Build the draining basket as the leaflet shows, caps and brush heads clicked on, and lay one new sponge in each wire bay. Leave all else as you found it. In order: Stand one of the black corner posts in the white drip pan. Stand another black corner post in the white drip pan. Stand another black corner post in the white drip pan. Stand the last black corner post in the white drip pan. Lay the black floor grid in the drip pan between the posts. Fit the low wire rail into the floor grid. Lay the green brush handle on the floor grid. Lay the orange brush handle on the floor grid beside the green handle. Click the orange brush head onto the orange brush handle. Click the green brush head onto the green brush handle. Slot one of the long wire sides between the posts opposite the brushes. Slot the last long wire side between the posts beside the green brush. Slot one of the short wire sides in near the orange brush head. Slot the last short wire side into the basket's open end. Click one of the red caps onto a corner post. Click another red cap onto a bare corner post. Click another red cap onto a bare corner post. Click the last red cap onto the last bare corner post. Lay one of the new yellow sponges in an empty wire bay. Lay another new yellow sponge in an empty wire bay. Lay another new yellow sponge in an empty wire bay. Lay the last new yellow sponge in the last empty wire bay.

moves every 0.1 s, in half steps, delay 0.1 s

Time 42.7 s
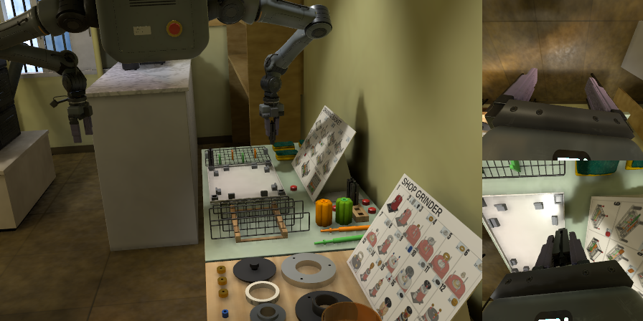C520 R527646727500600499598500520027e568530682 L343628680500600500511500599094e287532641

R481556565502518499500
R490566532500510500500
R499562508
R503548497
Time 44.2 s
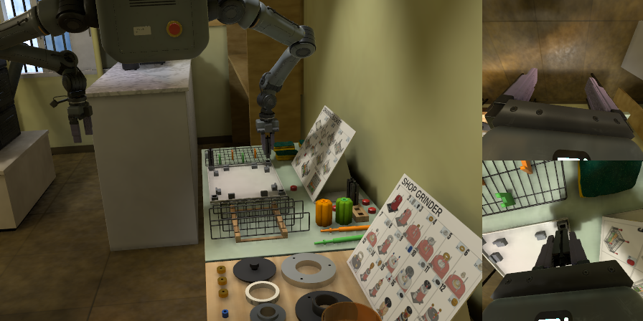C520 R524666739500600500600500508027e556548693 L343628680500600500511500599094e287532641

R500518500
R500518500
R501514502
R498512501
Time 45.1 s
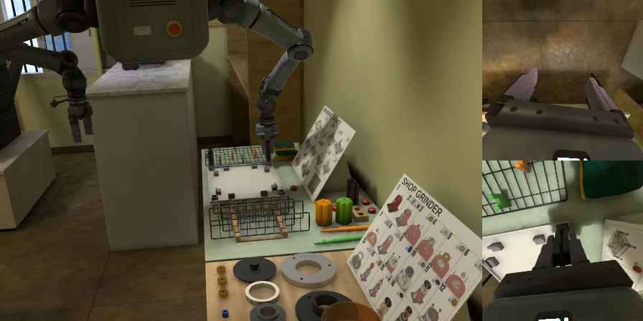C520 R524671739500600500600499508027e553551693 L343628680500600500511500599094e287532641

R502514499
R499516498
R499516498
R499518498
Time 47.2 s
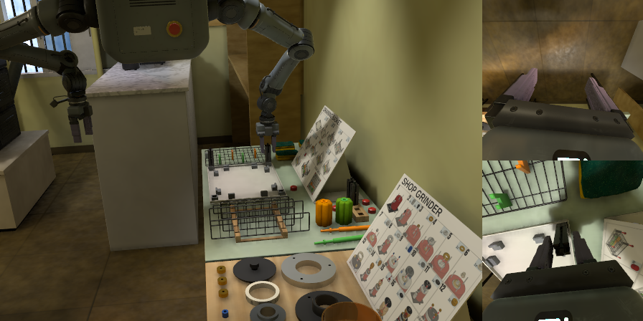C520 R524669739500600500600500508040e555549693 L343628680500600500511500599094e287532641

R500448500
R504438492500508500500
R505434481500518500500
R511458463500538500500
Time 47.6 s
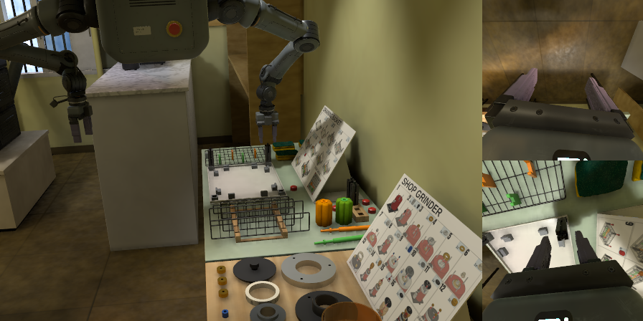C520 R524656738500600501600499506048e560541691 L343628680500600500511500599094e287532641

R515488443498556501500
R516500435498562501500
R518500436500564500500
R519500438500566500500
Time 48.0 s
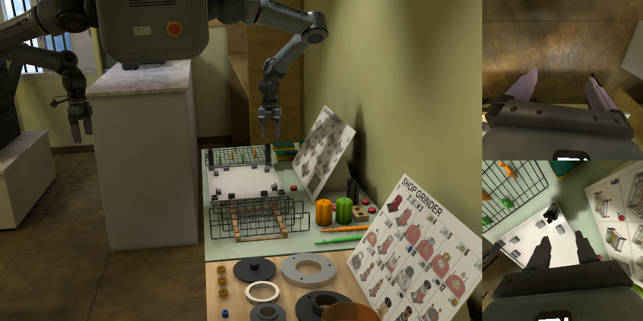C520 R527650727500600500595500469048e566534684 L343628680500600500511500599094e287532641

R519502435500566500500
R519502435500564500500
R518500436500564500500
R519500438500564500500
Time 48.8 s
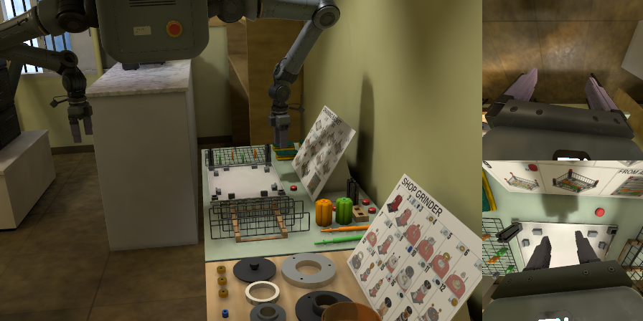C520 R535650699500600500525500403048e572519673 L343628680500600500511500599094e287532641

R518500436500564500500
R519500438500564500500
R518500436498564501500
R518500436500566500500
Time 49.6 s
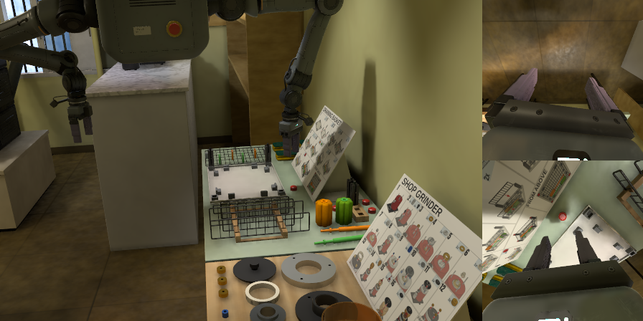C520 R543650673500600500439500421048e573510670 L344628680500600500511500599094e287532641

hold
hold
hold
R507500474500528500500
R515500446500556500500
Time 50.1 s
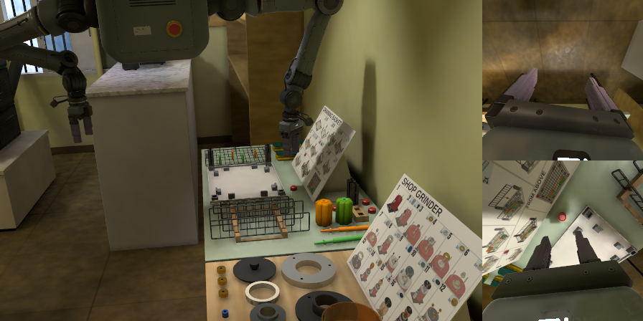C520 R543650673500600500436500423048e573510670 L343628680500600500511500599094e287532641

R519500432500564500500
R519500435501566502500
R519500435501564502500
R521500428500560500500
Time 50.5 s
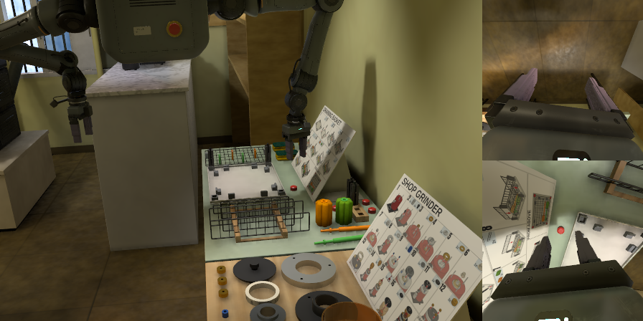C520 R546651660500600500410500457048e573510669 L343628680500600500511500599094e287532641

R525500414500544500500
R531500402500526500500
R546500405500512500500
R561500416
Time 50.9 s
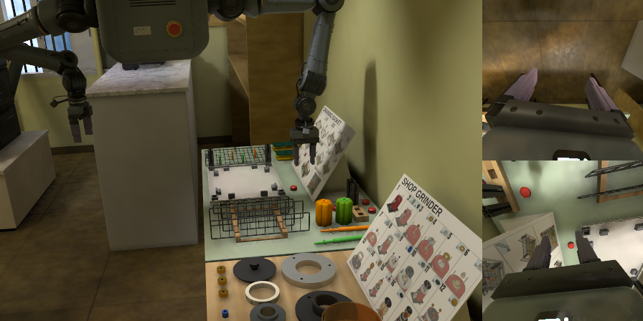C520 R552650641500600500400500491048e574513667 L343628680500600500511500599094e287532641

R576500429
R585500440
R591500443
R592500445
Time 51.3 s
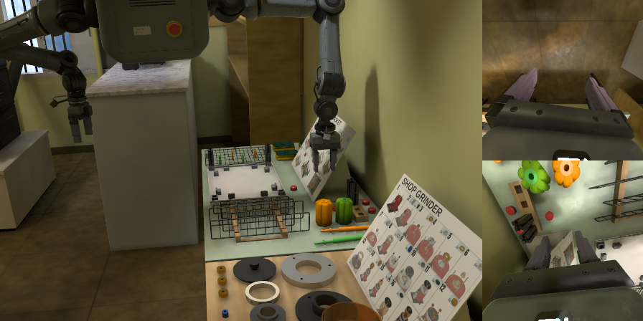C520 R569650625500600500400500492048e574517665 L343628680500600500511500599094e287532641

R592500445
R585500456
R557500500
R527504542
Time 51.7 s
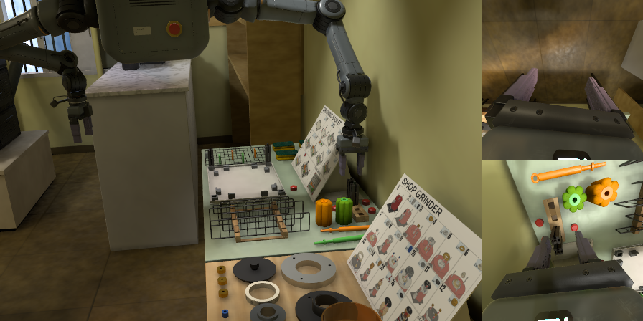C520 R589651613499600500400499492048e573525660 L343628680500600500511500599094e287532641

R508514548
R499522527
R496526508
R500526503
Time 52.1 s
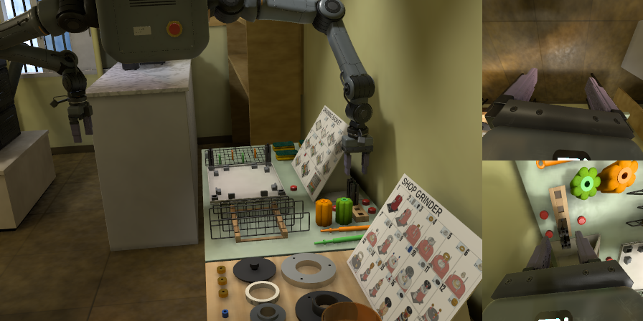C520 R592653621500600500400500492048e573523661 L343628680500600500511500599094e287532641

R501516502
hold
R500500500
hold
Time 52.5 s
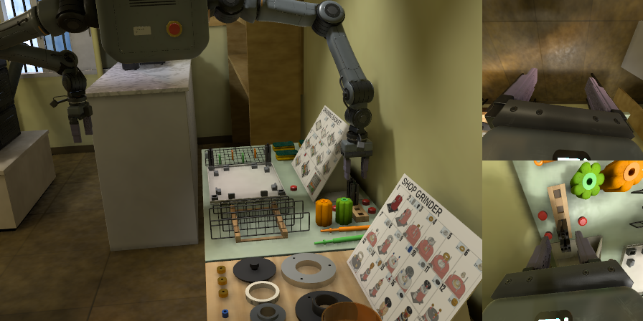C520 R592657621500600500400500492048e573526660 L343628680500600500511500599094e287532641

hold
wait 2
R500516500e495518504
R498534501
R495548504
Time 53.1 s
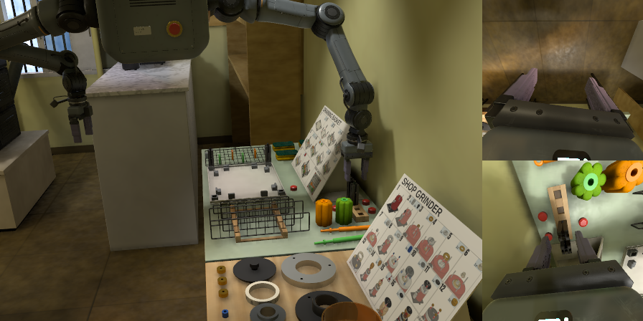C520 R592659621500600500400500492048e573528661 L344628680500600500511500599094e287532641

R500550497499502498500
R502550499
R500548500
R498540501
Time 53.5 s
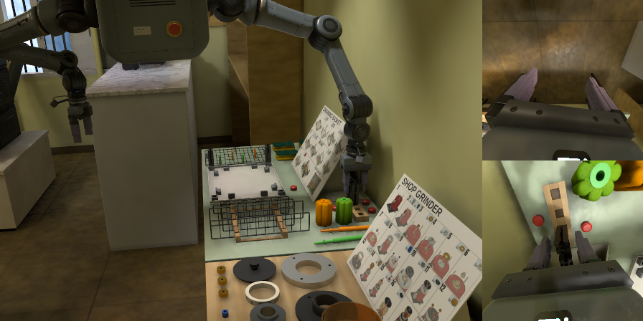C520 R592670621500600500400500493048e570537658 L343628680500600500511500599094e287532641

R500528500
R500514500
hold
hold
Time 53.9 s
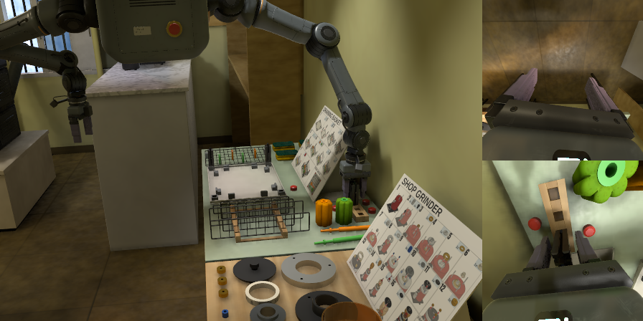C520 R592676621500600500400500493048e568543656 L343628680500600500511500599094e287532641

R500500500500500500460
R500500500500500500460
R500500500500500500460
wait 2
R500500500500500500461
hold
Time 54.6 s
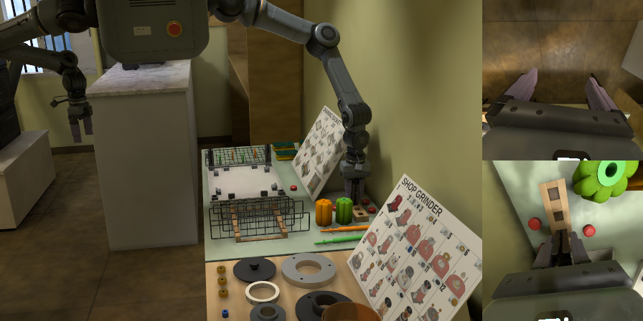C520 R592676621500600500400500493028e568543656 L343628680500600500511500599094e287532641

hold
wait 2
R500482500
R502464499
R504454492
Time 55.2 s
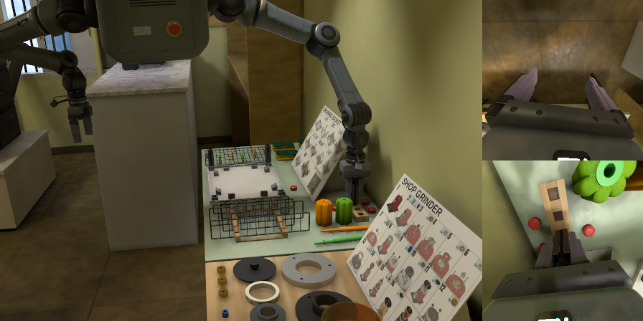C520 R591674621500600500400500493027e569542656 L343628680500600500511500599094e287532641

R499454480
R490458459
R475462448
R442476473
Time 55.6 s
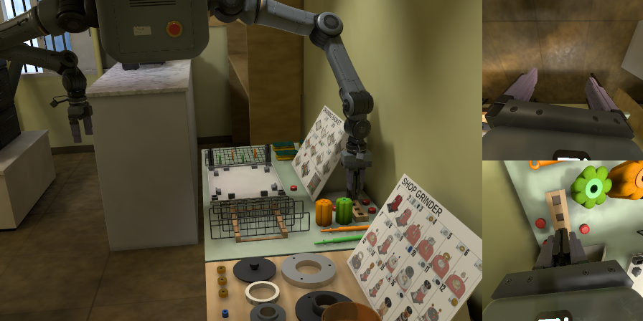C520 R591664616500600500400500493027e571535657 L344628680500600500511500599094e287532641

R414492512
R399502534
R399502534
R399500531
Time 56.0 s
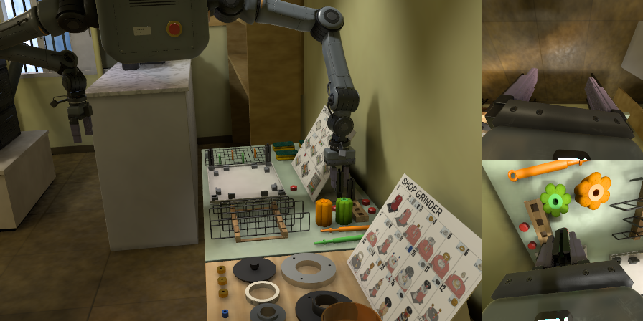C520 R574661616501600500400501493027e572530660 L343628680500600500511500599094e287532641

R399500531500498500500
R400500533
R400500533
R399500531
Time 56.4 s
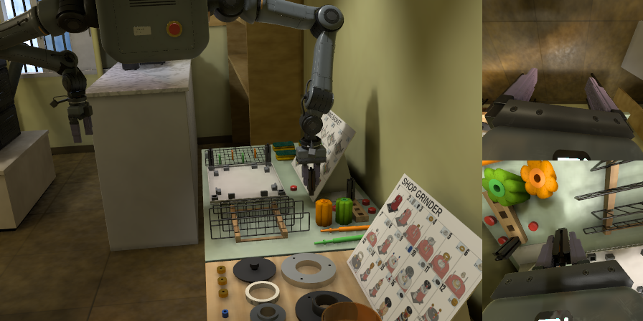C520 R551661623501600500400501492027e572530662 L343628680500600500511500599094e287532641

R399502531e491530508
R400500533
R399500534
R400500530
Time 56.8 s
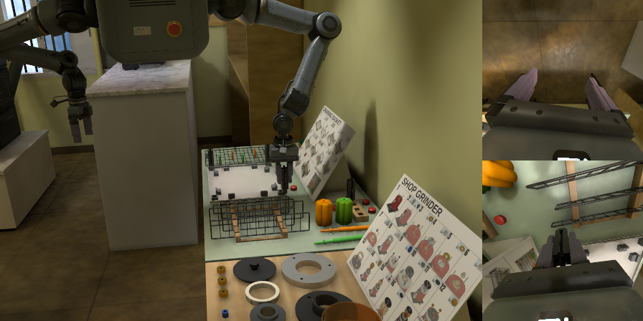C520 R526661632501600500400501492027e570538663 L343628680500600500511500599094e287532641

R399500531
R400500533
R400500533
R399500531
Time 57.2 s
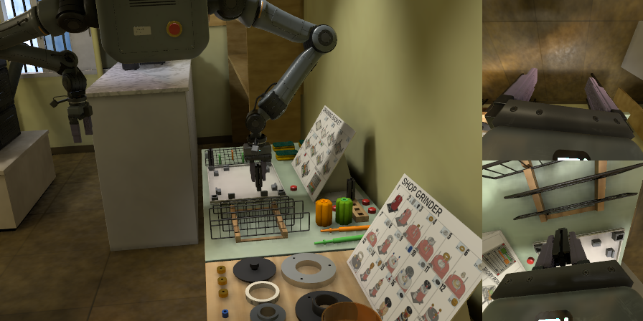C520 R506661638501600500400501492027e566546663 L343628680500600500511500599094e287532641

R400500533e461562512
R400500533
R402502532
R415502526498498501500
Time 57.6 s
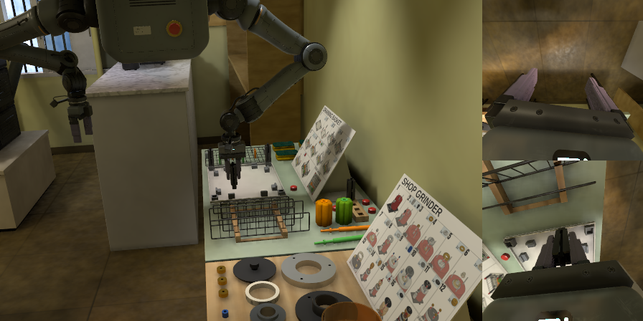C520 R484661645501600500400501492027e558560665 L343628680500600500511500599094e287532641

R433502522
R459510513
R479520507
R493524501
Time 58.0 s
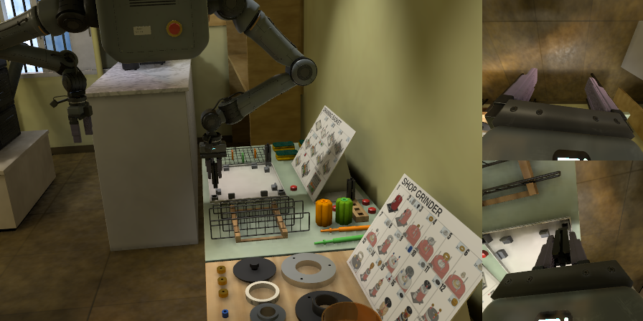C520 R469662650500600499400500491027e550570661 L343628680500600500511500599094e287532641

R498522501
R500512500
hold
hold
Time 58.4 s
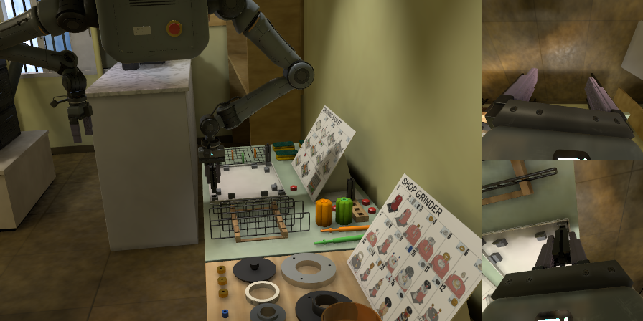C520 R468667650500600499400500491027e548572661 L343628680500600500511500599094e287532641

hold
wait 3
R501510502501502502500
R503518503
R500516503
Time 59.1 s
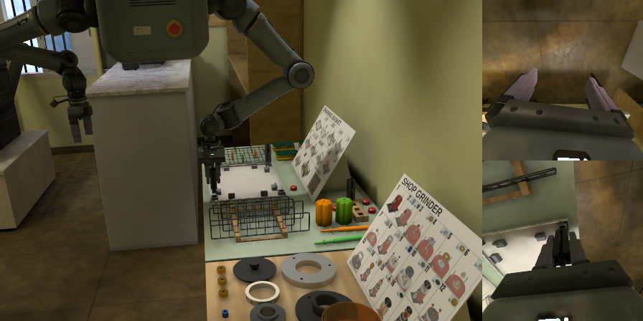C520 R468668650500600500400500492027e548572661 L343628680500600500511500599094e287532641

R498512501
R499512498
R502510499
R503506500
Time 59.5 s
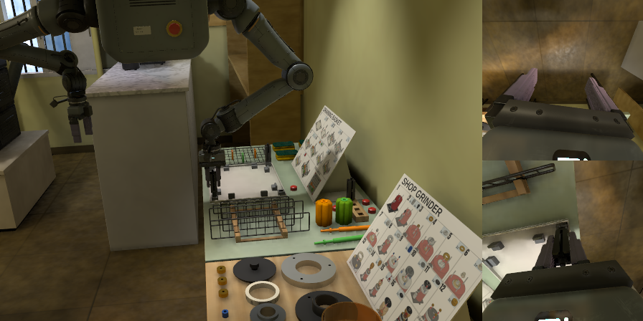C520 R468671650499600500400499492027e547573661 L343628680500600500511500599094e287532641

hold
R500502500
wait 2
R500508500
R500512500
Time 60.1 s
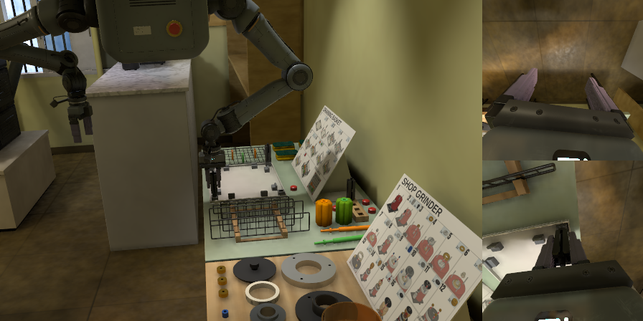C520 R468672650499600500400499492027e547573661 L344628680500600500511500599094e287532641

R500514500
R500516500
R502518499
R503520500
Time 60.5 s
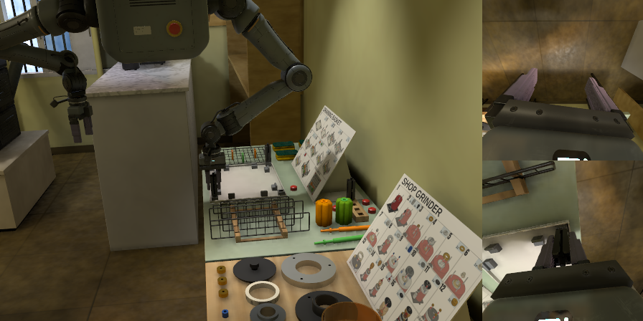C520 R468674650499600500400499492027e546573660 L344628680500600500511500599094e287532641

R503520500
R503518500499500498500
R503514500
hold
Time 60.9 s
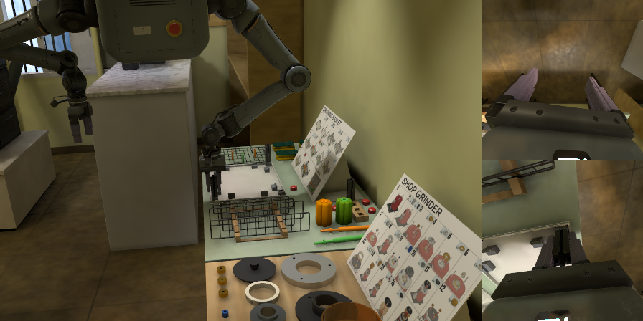C520 R468675650499600500400499492027e545574660 L344628680500600500511500599094e287532641

hold
R503508500
R500502500500500500513
R500500500
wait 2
